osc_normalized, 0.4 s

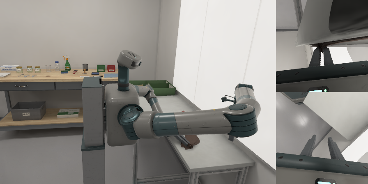R 623 -239 1010, 0 0 -100, 88 48 0, 45. L 509 35 799, 46 -84 -30, 88 48 0, 10. Base. Camera -87 -1003 1536, 21 93 -31, 98 -21 4

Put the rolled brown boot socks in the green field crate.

[0.000, 0.000, 0.000, 0.000, 0.000, 0.000, 0.30, 0.011, 0.008, 0.100, 0.000, 0.000, 0.000, 0.92, 0.000, 0.000, 0.000]
